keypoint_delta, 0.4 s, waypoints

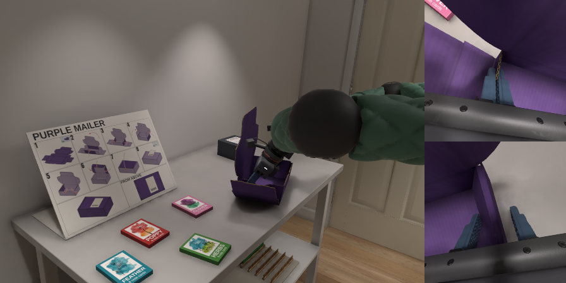R 245 488 1211, -41 89 18, 41 1 91, 50. L 139 477 1016, -50 86 12, 25 1 97, 2. Base. Camera 1347, 1 31 95, 100 -4 0

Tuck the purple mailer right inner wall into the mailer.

R500501500501499505495498497 L498505501501502493504502501 B500500500
